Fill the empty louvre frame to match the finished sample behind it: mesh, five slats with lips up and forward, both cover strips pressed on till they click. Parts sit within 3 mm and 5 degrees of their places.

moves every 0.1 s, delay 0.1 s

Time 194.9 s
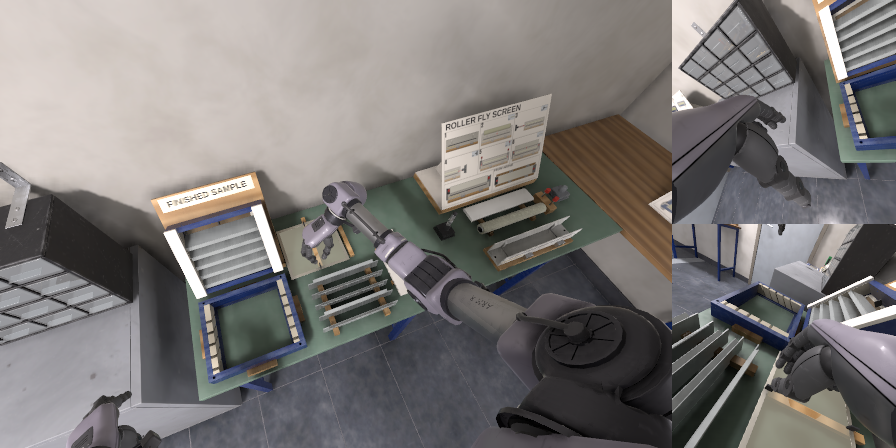C558 R487701345502597477407493464014t515532624i522561625m505561625r489540566l473538560e549639301 L405666243500600500574500433096t515512623i526395624m505394625r484394622l460398603e456649158 E452558

R499512499
R500514499
R500515499
R500515499
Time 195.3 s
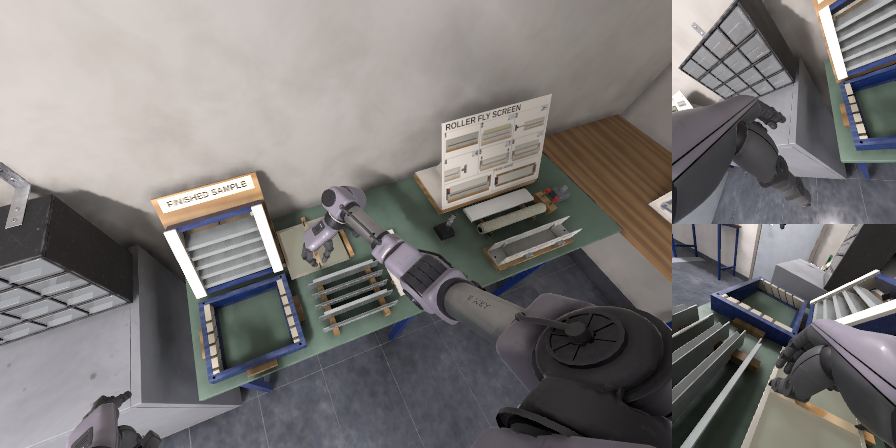C558 R487706345502597477407493464014t515532624i522561625m505561625r489540566l473538560e546639301 L405666243500600500574500433096t515512623i526395624m505394625r484394622l460398603e456649158 E452558

R500513499
R500510500
R500508500
R500505500
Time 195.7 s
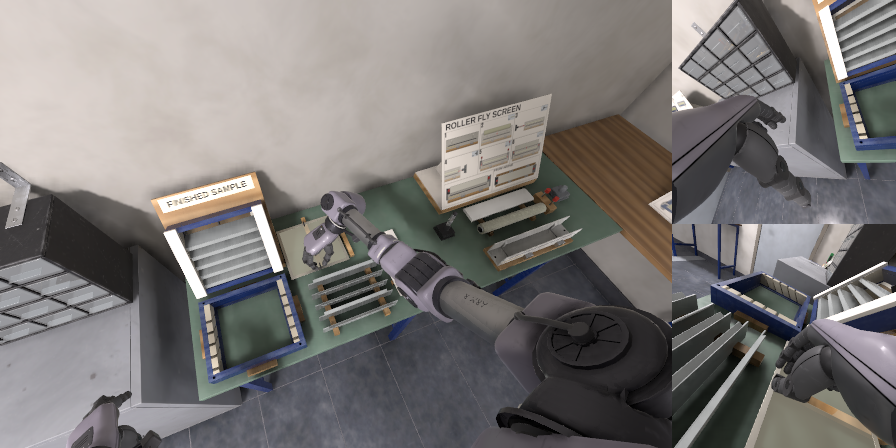C558 R487711345502597476407493464014t515532624i522561625m505561625r489540566l473538560e543637302 L405666243500600500574500433096t515512623i526395624m505394625r484394622l460398603e456649158 E452558

R500502501
R500501501
hold
hold
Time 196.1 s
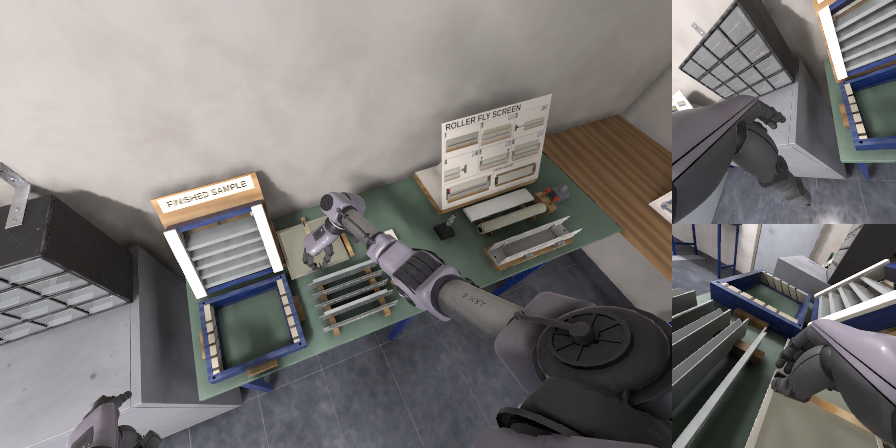C558 R487713345502597477407493464014t515532624i522561625m505561625r489540566l473538560e542637303 L405666243500600500574500433096t515512623i526395624m505394625r484394622l460398603e456649158 E452558

Rt500502500i500499500m500498500
Rt500505500i500496500m500495500
Rt500505500
Rt500505500i500495500m500495500
Rt500505500i500495500m500495500
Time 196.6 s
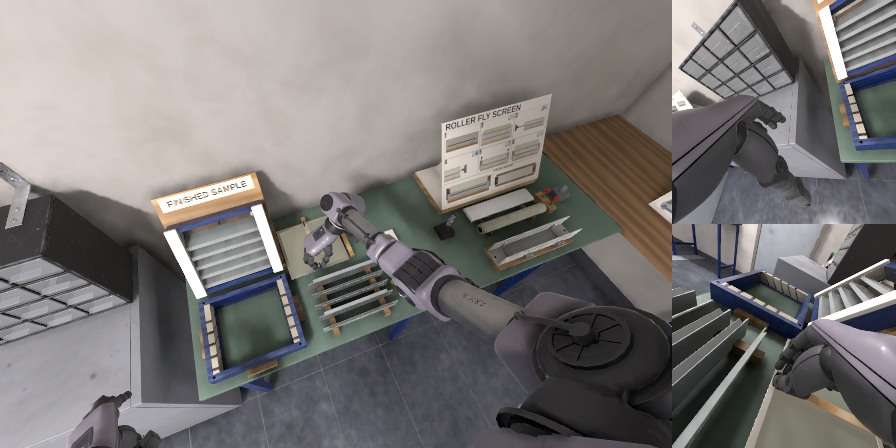C558 R487713345502597477407493464006t515537624i521558625m505557625r489540566l473538560e542637303 L405666243500600500574500433096t515512623i526395624m505394625r484394622l460398603e456649158 E452558

Rt500505500i500495500m500495500
Rt500503500i500495500m500498500
Rt500506498i500497499m500497498
Rt502517492i499493496m500492495r500500497l500500498
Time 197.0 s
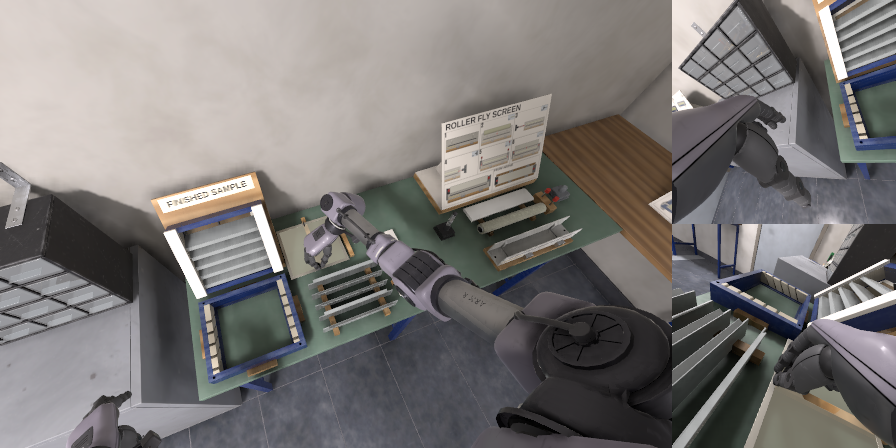C558 R487712345502597477407493464000t515539625i521554626m505554626r489540566l473538560e542637303 L405666243500600500574500433096t515512623i526395624m505394625r484394622l460398603e456649158 E452558

Rt503527487i499488494m500488493
Rt504527487i499487494m500487493r500500497l500500497
R500498501m500487493r500500497
R501495500l500500498
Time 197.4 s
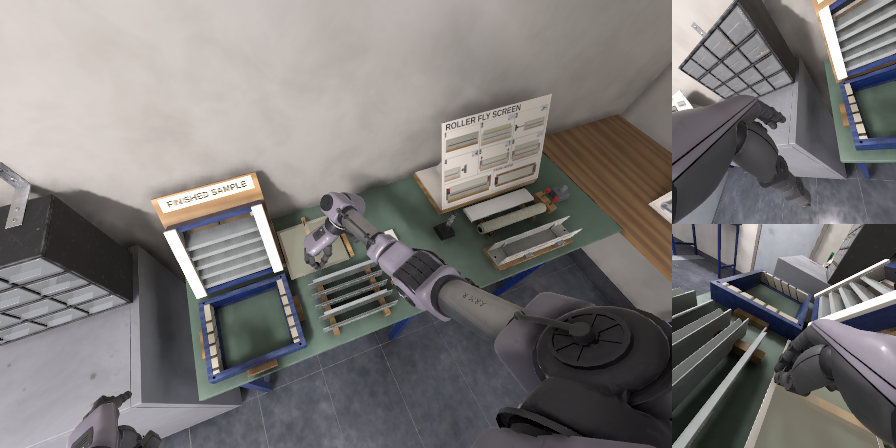C558 R487712345502597477407493464000t515541624i521554625m505553625r489540563l473538557e542637303 L405666243500600500574500433096t515512623i526395624m505394625r484394622l460398603e456649158 E452558

R502490500r500500497l500500498
R504486500r500500497l500500498
R506482497
R508479492499499500500r500501497l500501498
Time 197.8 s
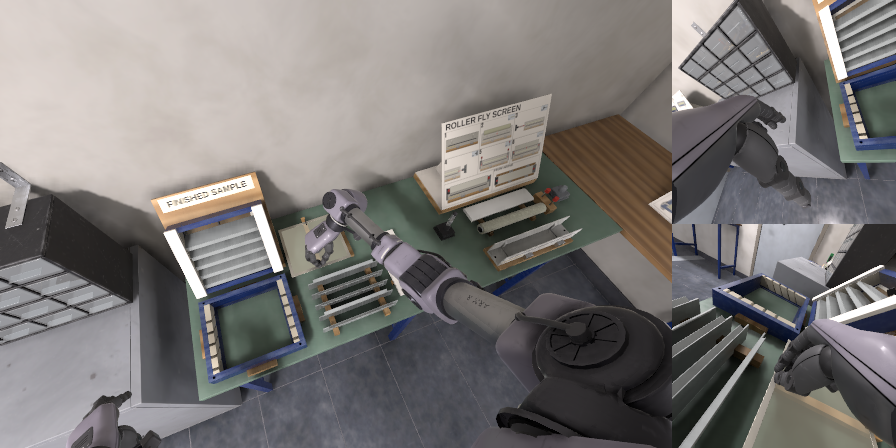C558 R488707345502597477407493464000t515541624i521554625m505553625r489540559l473538555e546638302 L405666243500600500574500433096t515512623i526395624m505394625r484394622l460398603e456649158 E452558

R511476485
R514475480
R517474474500501500500r500501499l500501498
R519472470
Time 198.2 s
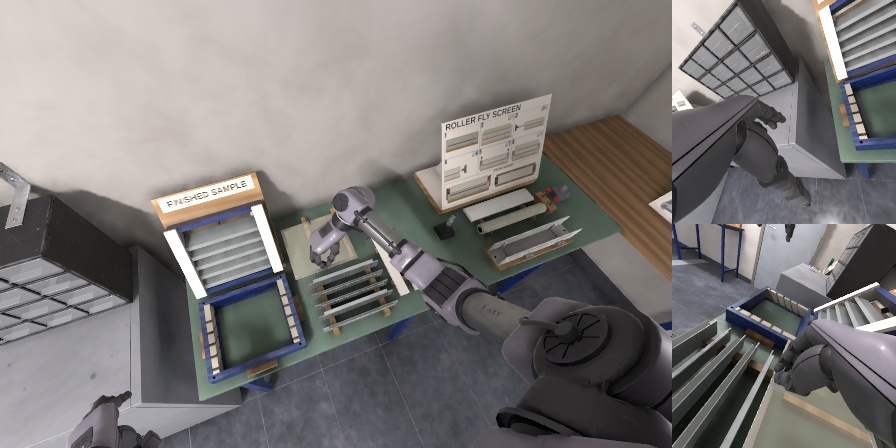C558 R494697338502597477407493463000t515541624i521554625m505553625r488541557l473539553e558643297 L405666243500600500574500433096t515512623i526395624m505394625r484394622l460398603e456649158 E452558

R519472469
R518473470
R516476474
R514480478
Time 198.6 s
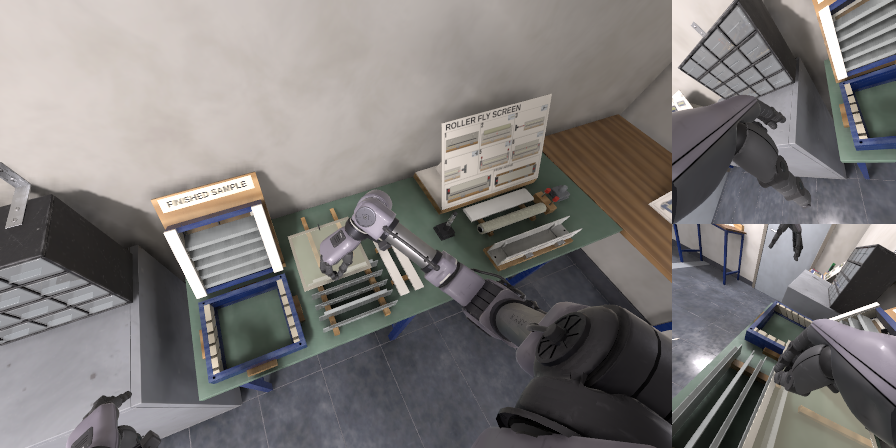C558 R502685324502597477407494464000t515541624i521554625m505553625r488542556l472539551e577644291 L405666243500600500574500433096t515512623i526395624m505394625r484394622l460398603e456649158 E452558

R510484484
R506491490
R503495496
hold
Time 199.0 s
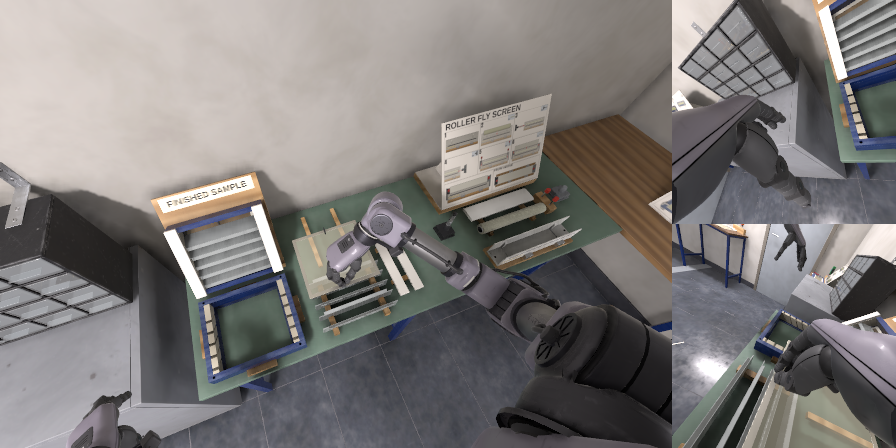C558 R506679318502597477407493464000t515541624i521554625m505553625r488542556l472539551e588641290 L405666243500600500574500433096t515512623i526395624m505394625r484394622l460398603e456649158 E452558

R500500500
hold
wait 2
B500502500
B499510500
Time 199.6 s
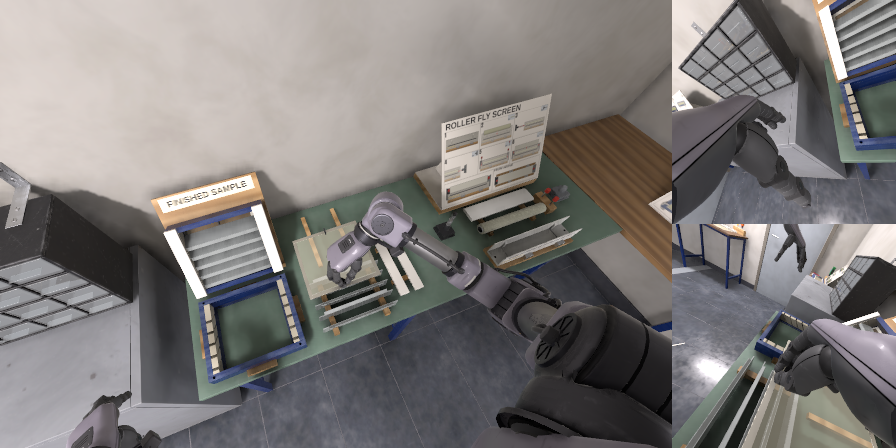C558 R506679318502597476407493464000t515541624i521554625m505553625r488542556l472539551e589640290 L405666243500600500574500433096t515512623i526395624m505394625r484394622l460398603e456649158 E452558

B497522500
B495534500
B493543501
B492551501
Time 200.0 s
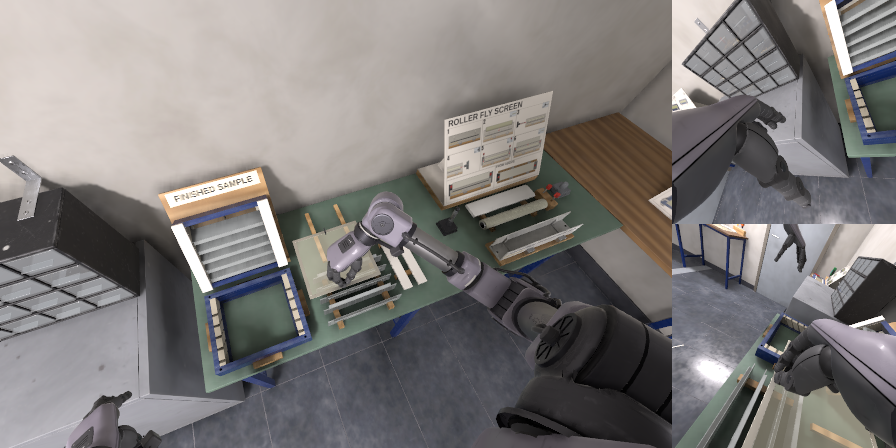C558 R503681316502597476407493464000t515541624i521554625m505553625r488542556l472539551e586643288 L402669241500600500574500433096t515512623i526395624m505394625r484394622l460398603e453651156 E452558

R500500500 B492558501
B491563501
B490564501
B490563501
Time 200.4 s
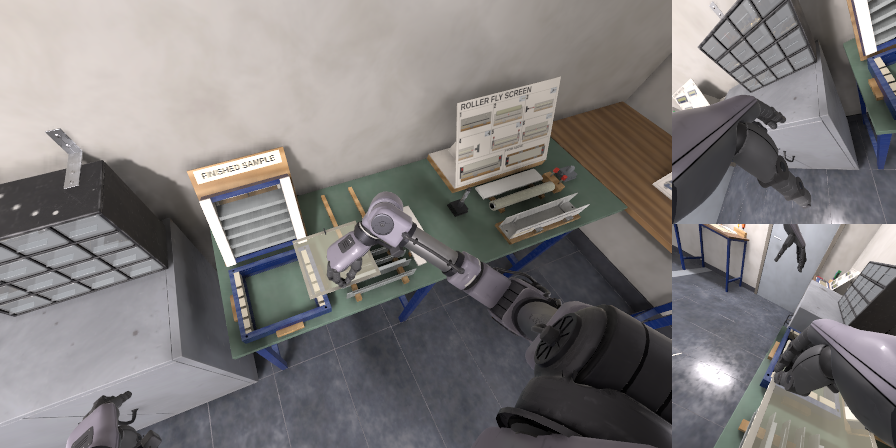C558 R503680317502597476407493464000t515541624i521554625m505553625r488542556l472539551e586642289 L402668242500600500574500433096t515512623i526395624m505394625r484394622l460398603e453650157 E452558

B491561501
B492557501
B492551501
B493543500
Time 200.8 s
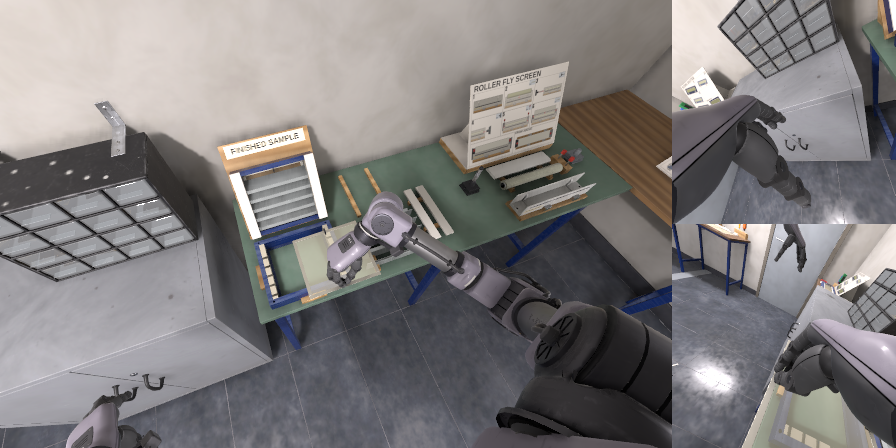C558 R509676318502597476407493464000t515541624i521554625m505553625r488542556l472539551e592638290 L409664242500600500574500433096t515512623i526395624m505394625r484394622l460398603e460646158 E452558

B495535500
B497524500
B498512500
hold
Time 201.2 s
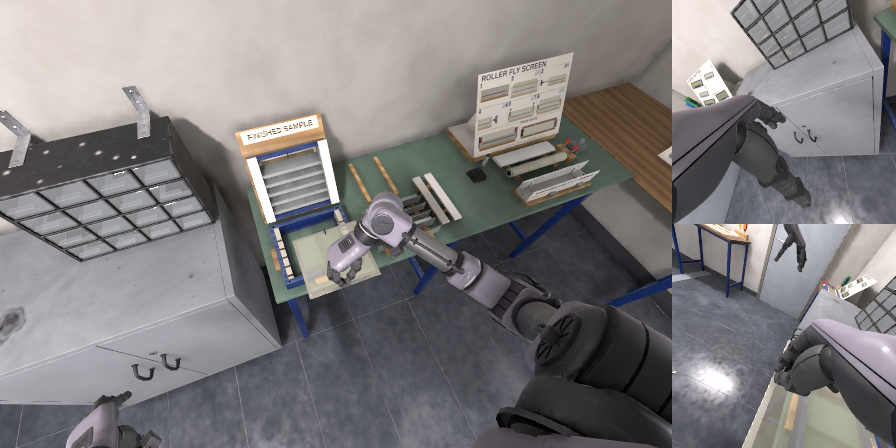C558 R505677316502597476407493463000t515541624i521554625m505553625r488542556l472539551e589639289 L405665240500600500574500433096t515512623i526395624m505394625r484394622l460398603e457647156 E452558

hold
hold
hold
hold
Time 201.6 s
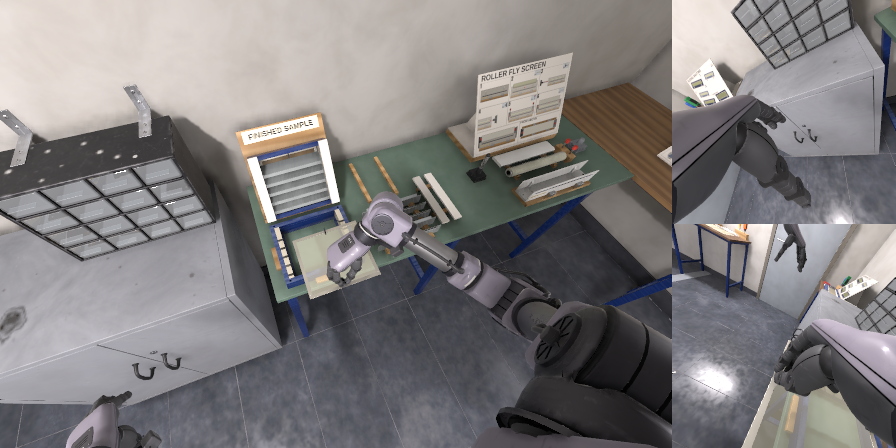C558 R507679320502597476407493463000t515541624i521554625m505553625r488542556l472539551e589641292 L406667244500600500574500433096t515512623i526395624m505394625r484394622l460398603e457649159 E452558

L500500500
hold
hold
R498501503
R496503508499500500500
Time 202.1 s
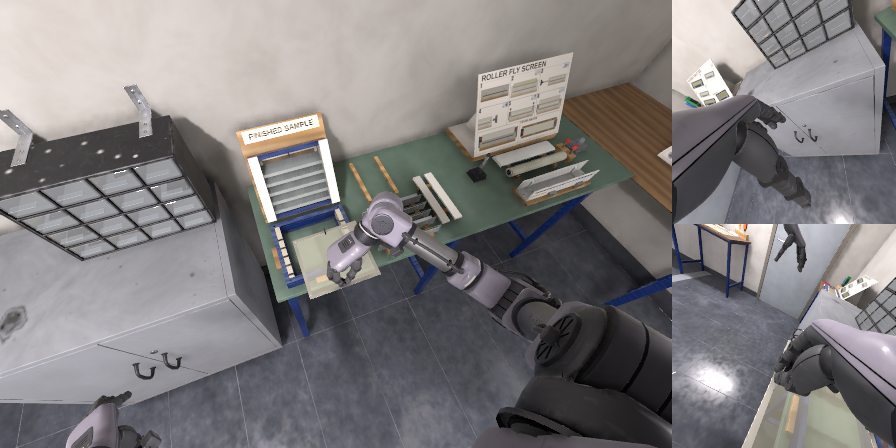C558 R507680320502597476407493463000t515541624i521554625m505553625r488542556l472539551e589641292 L406667244500600500574500433096t515512623i526395624m505394625r484394622l460398603e457649159 E452558

R492506515498500499500
R489508520497499499500
R486509525496499499500
R485510528496500498500
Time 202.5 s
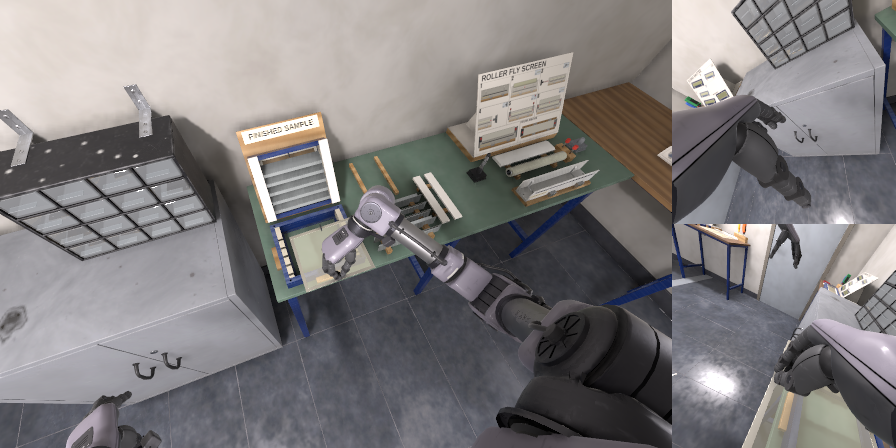C558 R503683327503596472407493463000t515541624i521554625m505553625r488542556l472539551e581643294 L406667244500600500574500433096t515512623i526395624m505394625r484394622l460398603e457649159 E452558

R484511530497500498500
R483512529497499499500
R485512527497499499500
R487512524497499499500
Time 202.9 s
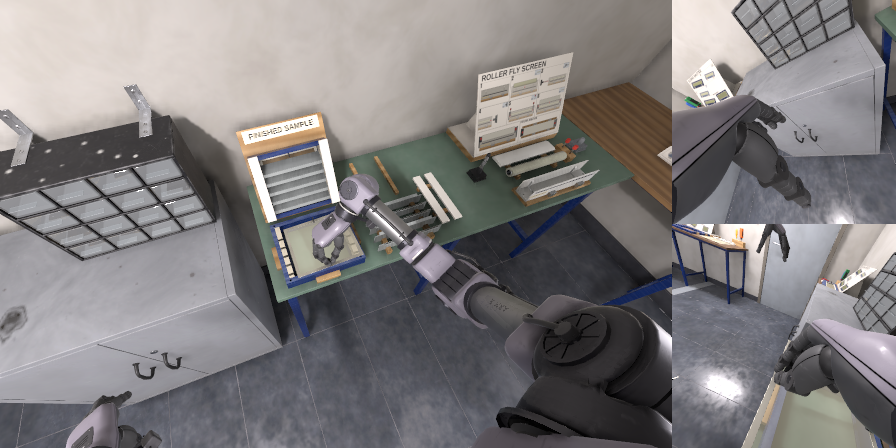C558 R496688339506594466408492463000t515541624i521554625m505553625r488542556l472539551e564642301 L406667244500600500574500433096t515512623i526395624m505394625r484394622l460398603e457649159 E452558

R490511518498500499500
R493510512499500499500
R497508507t504525489i499486494r500501500l500501499
R499505503
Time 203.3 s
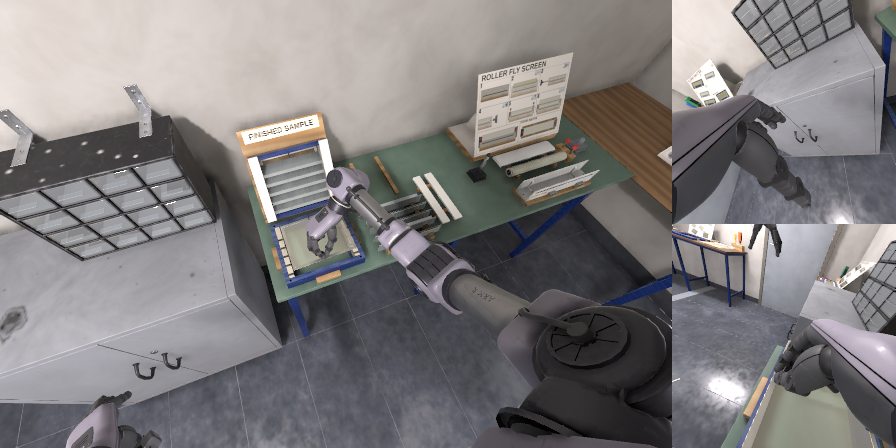C558 R492692346507592462408492462000t515541624i521554625m505553625r488542556l472539551e550637307 L406667244500600500574500433096t515512623i526395624m505394625r484394622l460398603e457649159 E452558

hold
R500501500
hold
hold
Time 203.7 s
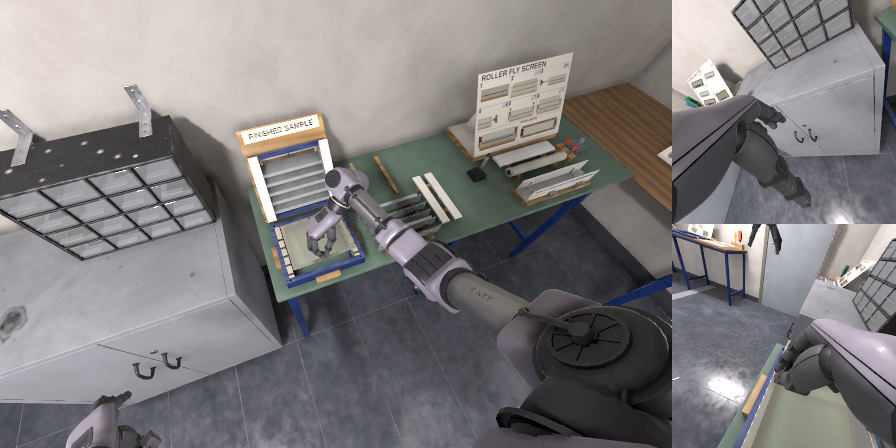C558 R492693346507593463408492462000t515541624i521554625m505553625r488543556l472540550e549636308 L406667244500600500574500433096t515512623i526395624m505394625r484394622l460398603e457649159 E452558

hold
R500501500
R500503500
R500505500500500499500
R500507500
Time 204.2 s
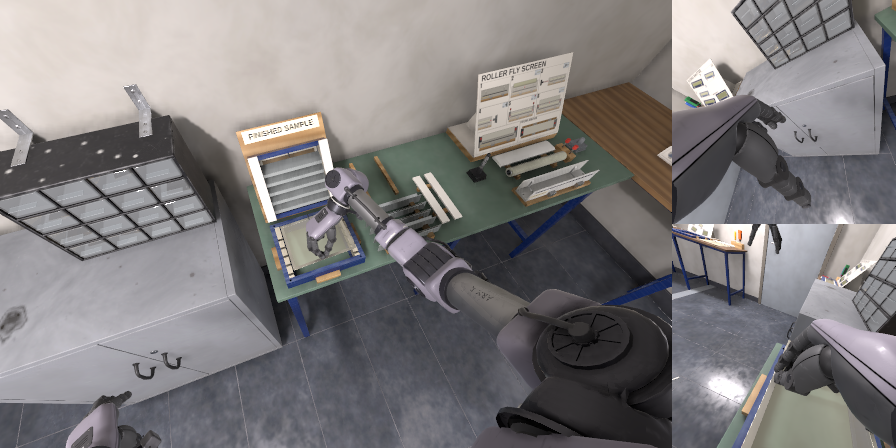C558 R492694346507593463408492463000t515541624i521554625m505553625r488543556l472540550e549636308 L406667244500600500574500433096t515512623i526395624m505394625r484394622l460398603e457649159 E452558

R499509501499500501500
R500512501499500502500
R500513502500501503500
R500514502500501503500
